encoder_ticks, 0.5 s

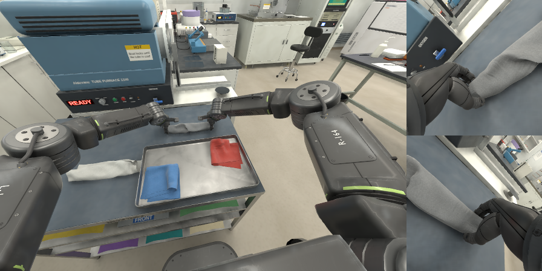R joints 98 28 -123 78 64 -44 73, 661 -158 15, 0 0 -100, 100 -6 0, 36, tips 13 16 104, 17 64 105, 3 65 105, -10 62 102, -23 64 92. L joints 88 18 -107 67 61 -50 63, 675 70 15, 0 0 -100, -100 5 0, 36, tips 13 -16 104, 17 -65 105, 3 -64 105, -11 -64 102, -23 -66 92. Torso joints 615. Base. Camera 134 -16 506, 68 -13 -72, -19 -98 0
3163,2361,647,2935,2774,1549,2882,36,13,16,104,17,64,105,3,65,105,-10,62,102,-23,64,92,3049,2254,831,2815,2742,1475,2762,36,13,-16,104,17,-65,105,3,-64,105,-11,-64,102,-23,-66,92,615,0,0,2048

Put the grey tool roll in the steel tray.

3163,2361,647,2935,2774,1549,2882,30,13,18,104,17,62,105,3,64,105,-11,60,102,-23,61,92,3049,2254,831,2815,2742,1475,2762,19,14,-29,102,17,-57,104,3,-60,105,-11,-58,102,-23,-60,92,615,0,0,2048
